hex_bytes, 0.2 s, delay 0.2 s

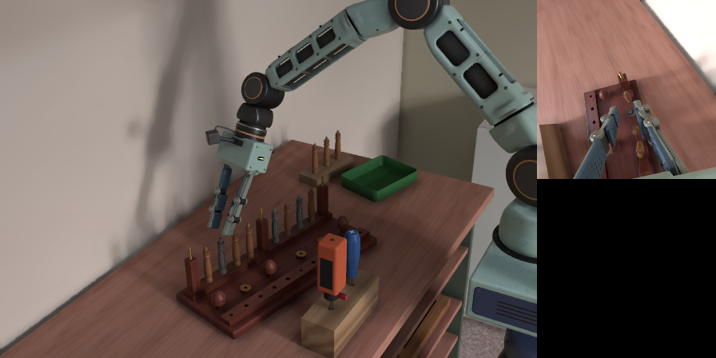R -125 778 1240, -33 88 -34, -71 0 71, 30. Base. Camera 938, -2 48 88, 100 4 0

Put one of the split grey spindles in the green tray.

7FB8038028007FB80CC87800800800
